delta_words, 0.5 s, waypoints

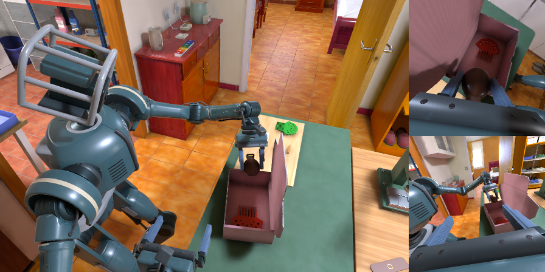R -60 574 332, 26 18 95, 96 -8 -25, 110. L 161 746 672, 3 80 -60, -100 0 -6, 61. Base. Camera 1720, -1 66 75, 100 2 0

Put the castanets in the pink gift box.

R right 0 L left 13 down 32 near 73 tipaway 9 cw 11 close 3 B500500500
